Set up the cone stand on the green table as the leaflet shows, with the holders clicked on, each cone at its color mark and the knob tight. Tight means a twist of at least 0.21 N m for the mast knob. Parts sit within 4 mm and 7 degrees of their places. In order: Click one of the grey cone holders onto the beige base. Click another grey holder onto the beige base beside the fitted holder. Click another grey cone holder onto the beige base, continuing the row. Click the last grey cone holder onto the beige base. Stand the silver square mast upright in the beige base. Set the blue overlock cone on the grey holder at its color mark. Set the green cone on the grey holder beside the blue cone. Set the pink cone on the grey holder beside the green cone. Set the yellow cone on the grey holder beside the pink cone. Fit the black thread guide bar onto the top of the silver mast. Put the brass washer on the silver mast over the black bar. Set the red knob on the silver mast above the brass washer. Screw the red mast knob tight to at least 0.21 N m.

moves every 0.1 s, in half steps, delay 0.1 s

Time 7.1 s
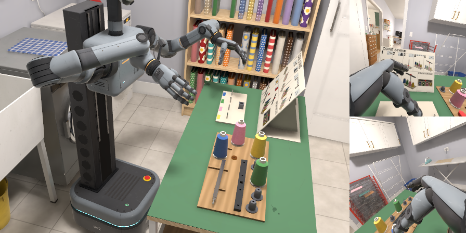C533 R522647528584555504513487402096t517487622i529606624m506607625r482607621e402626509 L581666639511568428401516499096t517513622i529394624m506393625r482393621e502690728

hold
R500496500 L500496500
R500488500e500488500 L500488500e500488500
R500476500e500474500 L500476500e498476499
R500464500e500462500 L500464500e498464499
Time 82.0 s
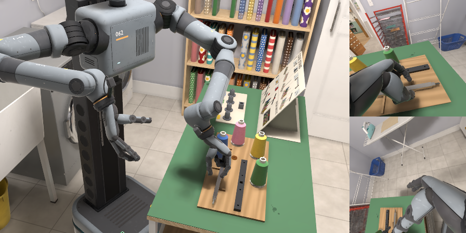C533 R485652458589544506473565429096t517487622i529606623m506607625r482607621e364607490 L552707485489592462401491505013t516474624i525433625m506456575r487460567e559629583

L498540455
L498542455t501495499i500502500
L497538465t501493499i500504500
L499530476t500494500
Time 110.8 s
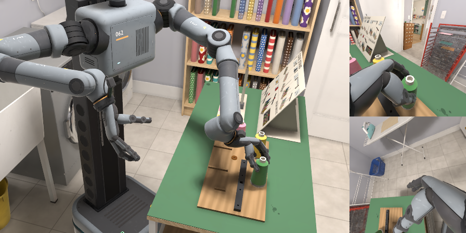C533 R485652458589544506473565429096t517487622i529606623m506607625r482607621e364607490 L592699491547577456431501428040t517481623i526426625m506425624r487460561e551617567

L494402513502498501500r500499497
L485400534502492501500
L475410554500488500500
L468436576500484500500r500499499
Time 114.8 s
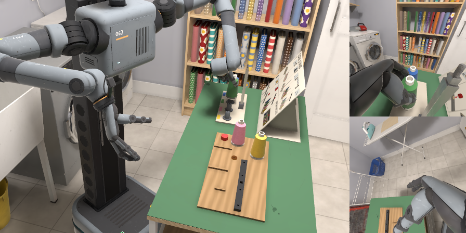C533 R485652458589544506473565429096t517487622i529606623m506607625r482607621e364606490 L585694638560578517528500404040t517482623i526426625m506425624r487458557e556590655

L498532499
L498518499
hold
hold
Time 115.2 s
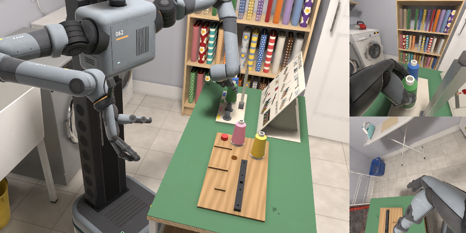C533 R485652458589544506473565429096t517487622i529606623m506607625r482607621e364606490 L585700638560578518528500404040t517482624i526426625m506425624r487458557e559594651

hold
Lt500487498i500506499m500506499r500499500
L500500500t500496500i500502500m500502500r500499500
Lt500501500i500499500m500499500r500501500
Lt500501500i500499500m500499500r500501500
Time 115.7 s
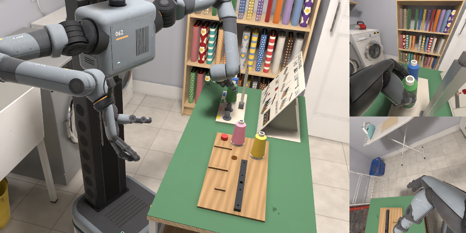C533 R485652458589544506473565429096t517487622i529606623m506607625r482607621e364606490 L585700638560578517528500404043t517483624i526425625m506424625r487458557e559594651

Lt500501500i500498500m500498500
Lt500502500i500498500m500498500
Lt500505500i501494500m500494500r500500502
Lt500505500m500495500r500501505
Lt500503500m500497500r500501505
L500496500m500499500r500501506
L500476497t500503500i500497500m500497500r500501505
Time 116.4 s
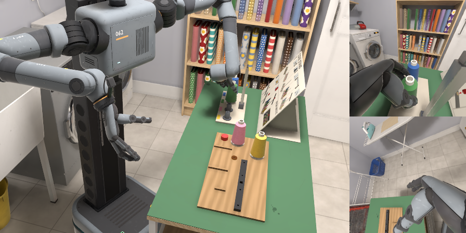C533 R485652458589544506473565429096t517487622i529606623m506607625r482607621e364606490 L585700638560578517528500404054t517488624i527418625m506418625r487459561e559594651

L500454490500504500500
L495444465500510500500r500500502
L488448437501516498500
L484468414501522498500
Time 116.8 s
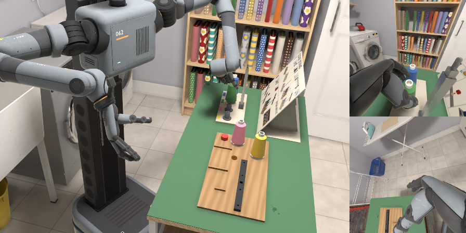C533 R485652458589544506473565429096t517487622i529606623m506607625r482607621e364606490 L585692634561578515525499403059t517491624i527416625m506415625r487460566e556590655

L484488401501524498500e541506433
L484500395500526500500
L484500395500526500500
L482500397498526499500
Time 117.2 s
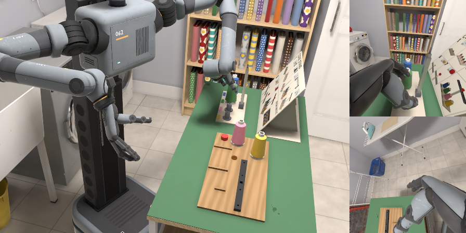C533 R485652458589544506473565429096t517487622i529606623m506607625r482607621e364606490 L581688613563578505507500400060t517491624i527416625m506415625r487460566e563591643

L481500398498526499500
L481500398500526500500
L482500397501526498500
L485500396500526500500e507512414
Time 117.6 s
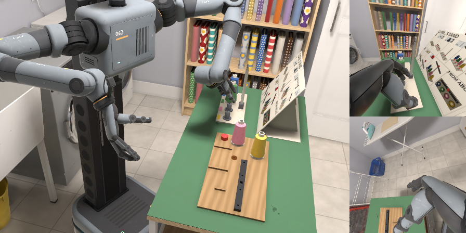C533 R485652458589544506473565429096t517487622i529606623m506607625r482607621e364606490 L577688590563577492488500401060t517491624i527416625m506415625r487460566e569595625

L484500398500526500500
L483498402498526499500
L484498411498524499500
L489500433500518500500
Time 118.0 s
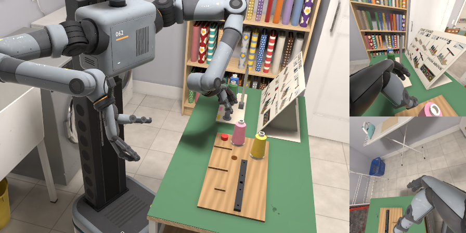C533 R485652458589544506473565429096t517487622i529606623m506607625r482607621e364607490 L574688568561577481469501405060t517491624i527416625m506415625r487460566e569598607

L492500458500512500500
L496500479
L499500492
hold
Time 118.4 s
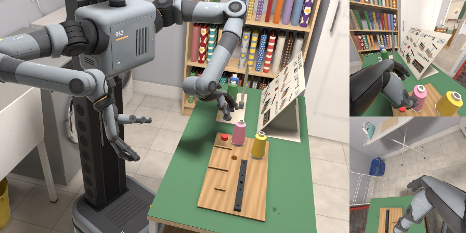C533 R485652458589544506473565429096t517487622i529606623m506607625r482607621e364607490 L572687556559577475460501408060t517491624i527416625m506415625r487460566e568599599

hold
hold
L510512497500502500500
L521526493
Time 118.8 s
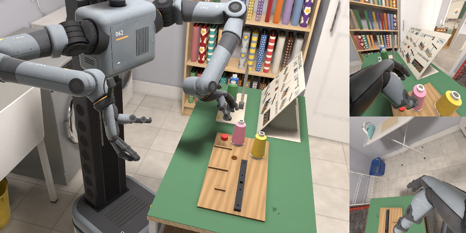C533 R485652458589544506473565429096t517487622i529606623m506607625r482607621e364607490 L572688556559577475460501408060t517491624i527416625m506415625r487460566e568599599

L527534488499500502500
L531536486
L527538488
L523536490t500497500i500502500m500503500
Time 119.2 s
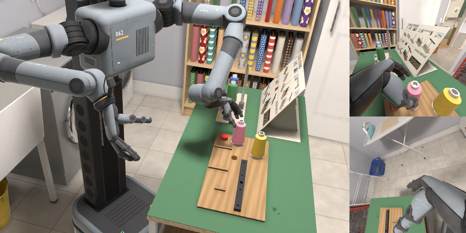C533 R485652458589544506473565429096t517487622i529606623m506607625r482607621e364607490 L578695554558577475460500408060t517491624i527416625m506415625r487460566e568602598

L516530492t500492500i499507500m500508500
L511524496t500488500i499511500m500512500
Lt500489500i499512500m500511500
Lt500499500i500501500m500501500
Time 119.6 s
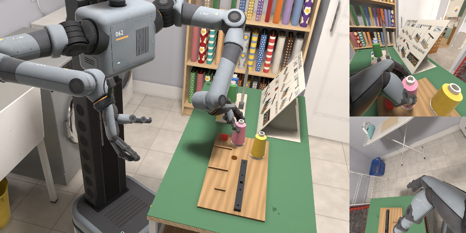C533 R485652458589544506473565429096t517487622i529606623m506607625r482607621e364607490 L582701552559577475460500408043t517483624i526424625m506424625r487460566e568607596

L500502500t501494499i500501499m500502499r500500499
L500502500t501487498i500503499m500505498r500500497
Lt501484497i500506499m500507498
Lt501483497i499509499m500510498r500500497
L500496500i499510499r500500497
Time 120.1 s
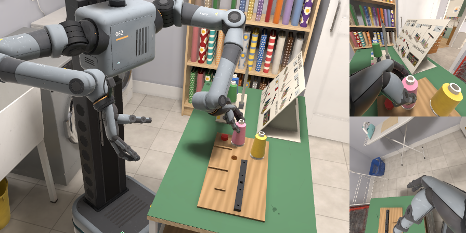C533 R485652458589544506473565429096t517487622i529606623m506607625r482607621e364607490 L582701552559577474460500408041t517482624i526425625m506424625r487460564e568607596

L499478504r500500497
L500458513500496500500r500500497
L500450541500486500500
L498454573500478500500t501483496m500510497r500499497
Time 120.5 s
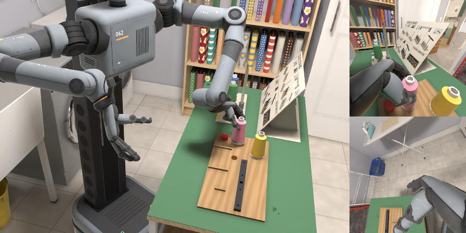C533 R485652458589544506473565429096t517487622i529606623m506607625r482607621e364607490 L581697553559577475461500408040t517482624i526426625m506425625r487460560e568604598

L498466593500472500500
L497476600500468500500
L498482603501468498500i499508498r500499499
L499484601501468498500
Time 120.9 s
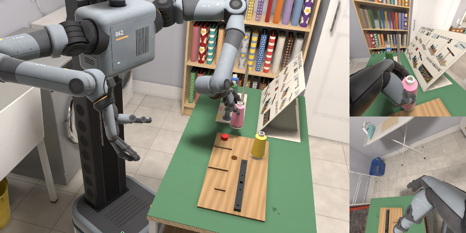C533 R485652458589544506473565429096t517487622i529606623m506607625r482607621e364607490 L581689572562577487479499402040t516482623i526426625m506425625r487459557e570598612

L499482601501468498500
L499482601500468500500
L499482601502468501500e480478573
L499484601503468500500e476478573
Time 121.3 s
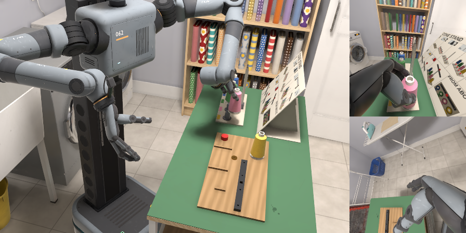C533 R485652458589544506473565429096t517487622i529606623m506607625r482607621e364607490 L581686595564577501503499400040t516482623i526426625m506425625r487458557e568594629

L499492594501470498500e474484569
L499504581500474500500
L497518552500482500500
L498528522
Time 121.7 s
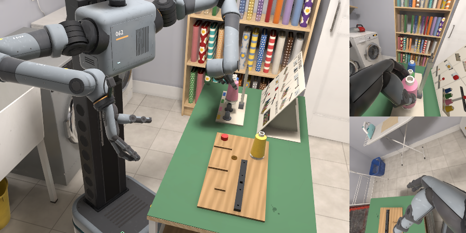C533 R485652458589544506473565429096t517487622i529606623m506607625r482607621e364606490 L581684616562577515525500403040t516482623i526426625m506425625r487458557e562591644

L500522503
hold
L498502499
hold
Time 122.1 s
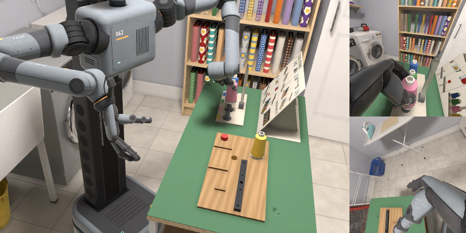C533 R485652458589544506473565429096t517487622i529606623m506607625r482607621e364606490 L581688619562577518528500404040t516482623i526426625m506425625r487458557e563593643

hold
L500498500
hold
hold
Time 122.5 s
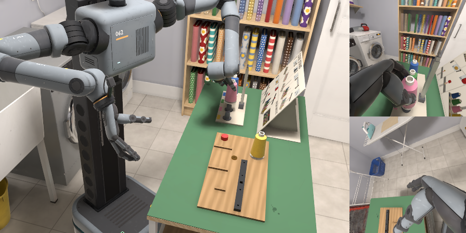C533 R485652458589544506473565429096t517487622i529606623m506607625r482607621e364606490 L580689619562577518528500404040t516482623i526426625m506425625r487458557e563593643

L500512500499500504500
L500528500497500508500t503482497r500499499
L500536500
L501538498
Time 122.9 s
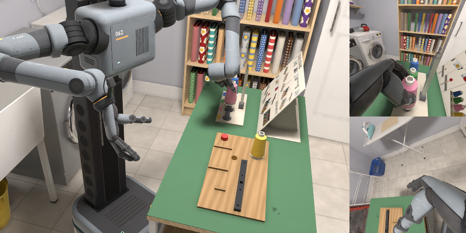C533 R484652458589544506473565429096t517487622i529606623m506607625r482607621e364606490 L580691619559579517528500404040t516482623i526426625m506425625r486458557e563594643

L501536498
L498530499
L497516500
hold
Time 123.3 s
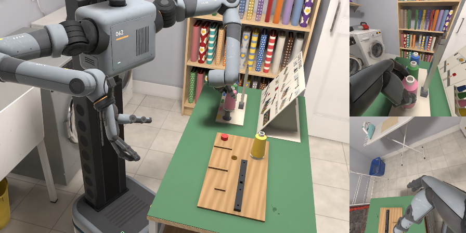C533 R485652458589544506473565429096t517487622i529606623m506607625r482607621e364606490 L581699619559579517528500404040t517482623i526426625m506425625r486457556e566598639

L500500500
hold
Lt501487498i500506499m500507498
Lt500495500i500502500m500502500
L502498501t500501500i500499500m500499500
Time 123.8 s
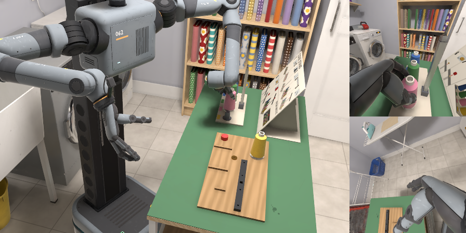C533 R485652458589544506473565429096t517487622i529606623m506607625r482607621e364606490 L580700619559579517528500404040t517482623i526426625m506425624r486457556e566599638

Lt500501500i500498500
Lt500501500i500498500m500498500
Lt500502500i500498500m500498500
Lt500505500i501494500m500494500r500501502
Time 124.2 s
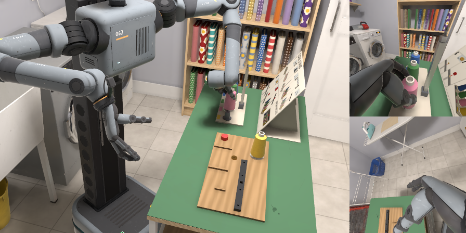C533 R485652458589544506473565429096t517487622i529606623m506607625r482607621e364606490 L581700619559579517528499404044t517485624i526424625m506423625r486457556e566598639

Lm500495500r500501505
Lt500502500r500501506
L500496500t500501500i500498500r500501505
L500476497t500503500i500496500m500497500r500501505
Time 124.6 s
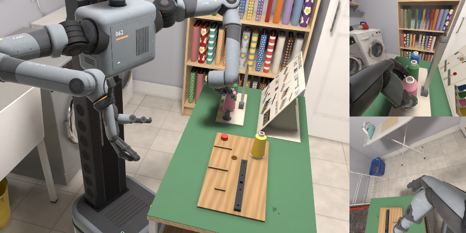C533 R485652458589544506473565429096t517487622i529606623m506607625r482607621e364606490 L581700619559579517528499404054t517489624i527419625m506418625r487458560e566598639

L501452493500502500500r500501504
L504434470500508500500r500501503
L506432444500514500500
L507458417501520498500r500500501e516484451
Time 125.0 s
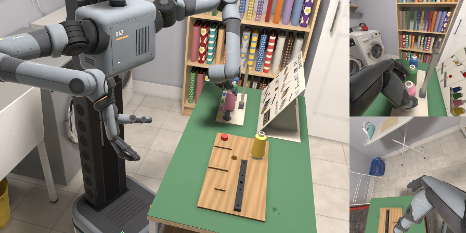C533 R485652458589544506473565429096t517487622i529606623m506607625r482607621e364606490 L581691616559579515525499403060t517491624i527415625m506415625r487460566e564594642

L511486399501524498500e525502423
L513500390501526498500
L510504391501526498500
L509506392500526497500
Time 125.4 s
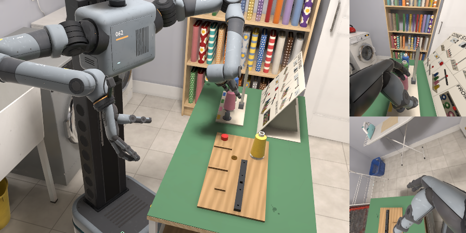C533 R485652458589544506473565429096t517487622i529606623m506607625r482607621e364607490 L583685595561579505509500400060t517492624i527415625m506415625r487460567e568593628

L509506395498528499500
L510504393498528499500
L510504393498526499500
L510504391498526499500
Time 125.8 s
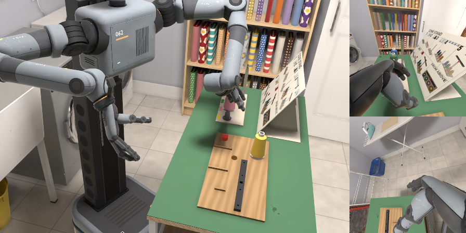C533 R485652458589544506473565429096t517487622i529606623m506607625r482607621e364607490 L585686571562578493489500401060t517492624i527415625m506415625r487460567e570597611

L510506393498526499500
L510506398498526499500
L508504407500524500500
L508502429500518500500
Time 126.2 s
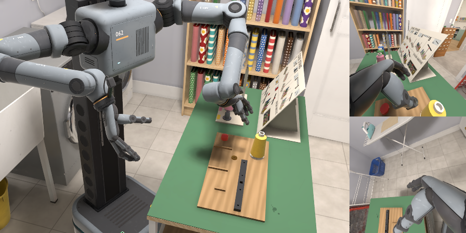C533 R485652458589544506473565429096t517487622i529606623m506607625r482607621e364607490 L588687547560577481470500405060t517492624i527415625m506415625r487460567e568600596

L505502455498512499500
L503500477498508499500
L502500491
hold
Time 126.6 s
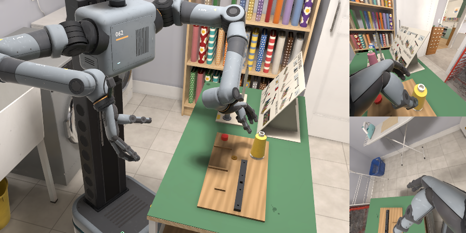C533 R485652458589544506473565429096t517487622i529606623m506607625r482607621e364607490 L589688535559577475461501408060t517492624i527415625m506415625r487460567e566601590

hold
hold
L510512497
L521524493
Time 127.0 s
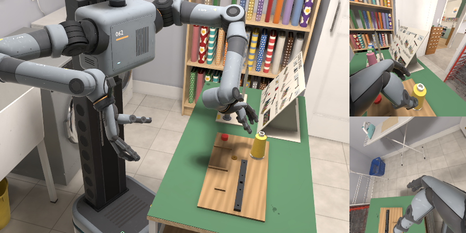C533 R485652458589544506473565429096t517487622i529606623m506607625r482607621e364607490 L589688535558577475460500408060t517492624i527415625m506415625r487460567e566601590

L527534491
L532538489
L529538490
L525536491t500497500i500503500m500503500
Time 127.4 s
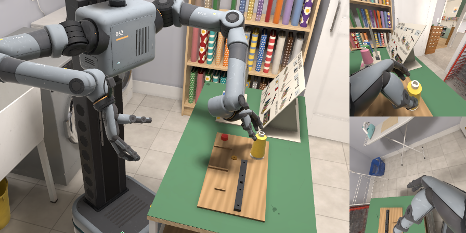C533 R485652458589544506473565429096t517487622i529606623m506607625r482607621e364607490 L595696533558577475460500408060t517492624i527415625m506415625r487460567e565606587

L518528494t500492500i499508500m500509500
L512522497t500488500i499512500m500512500
L506512499t500489500i499512500m500511500
L500504500t500496500i500505500m500505500
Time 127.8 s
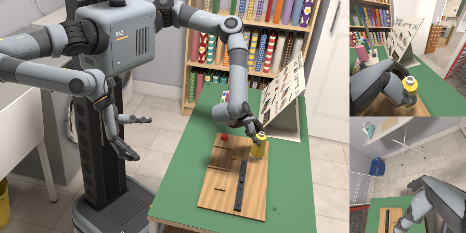C533 R485652458589544506473565429096t517487622i529606623m506607625r482607621e364607490 L599701532559577475460501408043t517484624i526425625m506424625r487460567e564610585

Lt500499499m500502499
Lt501492499i500504499m500505498r500500498
Lt501485497i500507498m500507497r500500497
Lt501482497i499507498m500508498
L499496502t501482497i499508499m500509498r500500497
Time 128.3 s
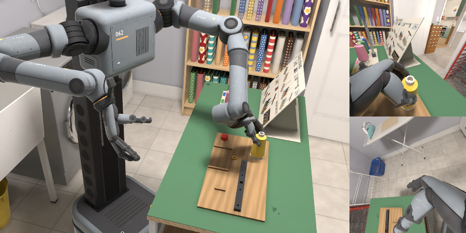C533 R485652458589544506473565429096t517487622i529606623m506607625r482607621e364607490 L599701532559577475460500408041t517484623i526427625m506426624r487460565e564611585

L499478504r500500497
L496456515500496500500i499509499r500500497
L485452544500490500500r500500497
L474458574500484500500
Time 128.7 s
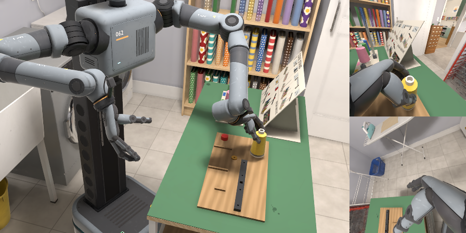C533 R485652458589544506473565429096t517487622i529606623m506607625r482607621e364607490 L598697533559577476461500408040t516483623i526427625m506426625r487460561e565607587

L469472593500480500500r500499497
L467484599501478498500
L465490602501476498500
L465490602500476500500r500499499
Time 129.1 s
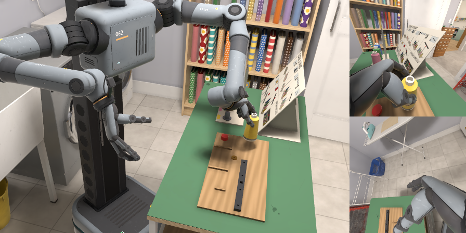C533 R485652458589544506473565429096t517487622i529606623m506607625r482607621e364607490 L592690552561577483474500404040t516483623i526427625m506426625r487459558e568601599

L466490604500476500500e505482558
L466490604503476500500
L465488602503476500500
L465490602500476500500
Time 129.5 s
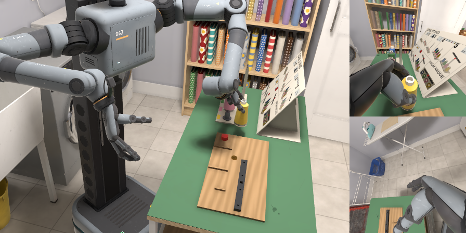C533 R485652458589544506473565429096t517487622i529606623m506607625r482607621e364606490 L585688574564577494491500400040t516483623i526427625m506426625r487458557e570597612

L469490598500478500500
L470492589500480500500
L479504562503484500500
L490514533503490500500
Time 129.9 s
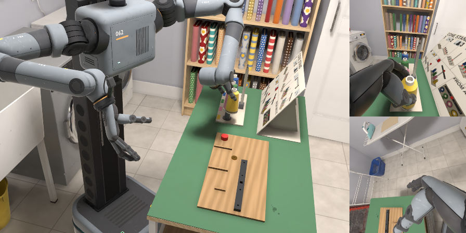C533 R485652458589544506473565429096t517487622i529606623m506607625r482607621e364606490 L577686596564577504507500400040t516483623i526427625m506426625r487458557e568595627

L496514512
hold
hold
L499500502
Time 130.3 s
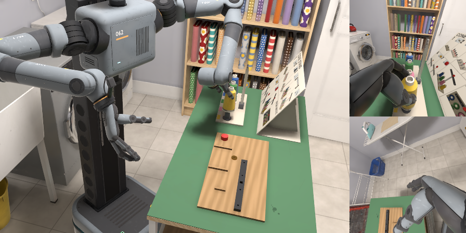C533 R485652458589544506473565429096t517487622i529606623m506607625r482607621e364606490 L576689600564577508511501401040t516483623i526427625m506426625r487458557e568596628

hold
hold
hold
L500514500499500502500
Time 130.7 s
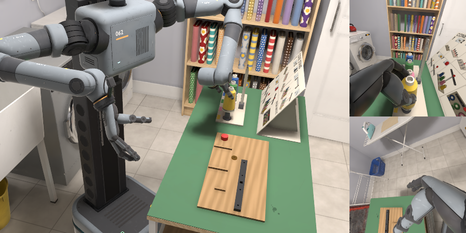C533 R485652458589544506473565429096t517487622i529606623m506607625r482607621e364606490 L576689600564577508511501401040t516483623i526427625m506426625r487458557e568596628

L500528500
L500536500499500502500
L500538500
L500536500
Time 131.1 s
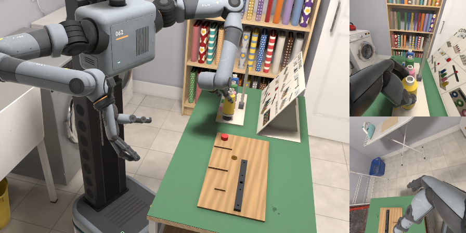C533 R485652458589544506473565429096t517487622i529606623m506607625r482607621e364606490 L576695600563578507511500401040t516483623i526427625m506426625r487458557e569599626

L499532502
L499518502
hold
hold
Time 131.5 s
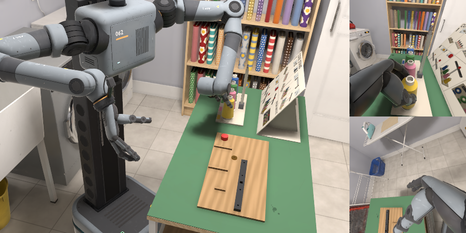C533 R484652458589544506473565429096t517487622i529606623m506607625r482607621e364606490 L576700600563577507511500401040t517483623i526427625m506426625r487458557e569603624

hold
Lt501487498i500506498m500507498
L500500500t500496500i500502500m500502500
Lt500501500i500499500m500499500
Lt500501500i500499500
Lt500501500i500498500m500498500
Lt500502500i500498500m500497500
Lt500505500i501493500m500494500r500501501
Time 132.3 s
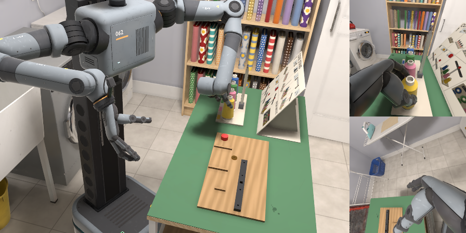C533 R485652458589544506473565429096t517487622i529606623m506607625r482607621e364606490 L576700600563578507511500401044t517486624i526425625m506424625r487458557e569603624

Lt500505500i501493500m500494500r500501505
Lt500502500r500501505
L500498500t500496500i500502500m500502500r500501508
L500478500t500493500i500505500m500505500
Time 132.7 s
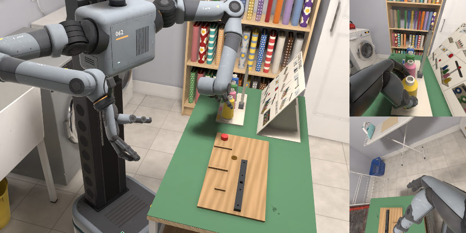C533 R485652458589544506473565429096t517487622i529606623m506607625r482607621e364606490 L576700600563578507511500401055t517490624i527418625m506418625r487459561e569603624

L500454500m500505500
L503440487503508502500t500495500i500504500m500504500
L504436470506518505500
L501458450509526507500t500501500e501474476
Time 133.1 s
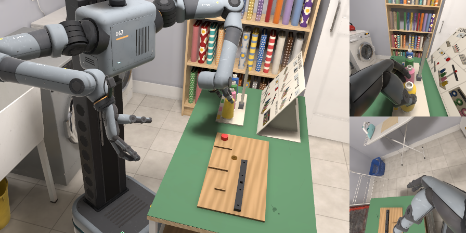C533 R485652458589544506473565429096t517487622i529606623m506607625r482607621e364606490 L576692599562578506508501400044t517483624i526423625m506423625r487460566e569598627

L501490437511532509500t500498500i500502500m500502500e506494451
L503508431511534509500t500499500i500500499m500501500e506506441
L503512431511534509500i500499500
L501512432510536510500i500499500m500499500
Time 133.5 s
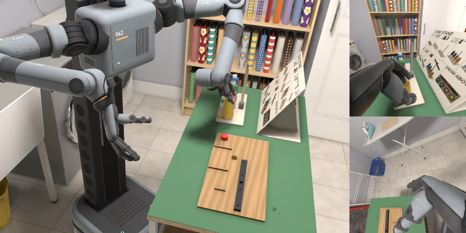C533 R485652458589544506473565429096t517487622i529606623m506607625r482607621e364607490 L576688586558582499486508401040t517482624i526426625m506426625r487460566e569595619

L501512432510536510500
L501510432511536509500
L502510433513534510500
L502512433511534512500
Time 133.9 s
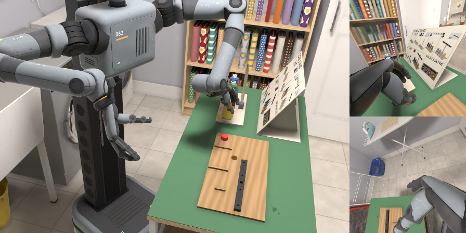C533 R485652458589544506473565429096t517487622i529606623m506607625r482607621e364607490 L576690571550586492460515410040t517481624i526425625m506425625r487460566e569597608

L502512430510536510500
L501512432510536510500
L501512432510534510500
L502510430510534510500
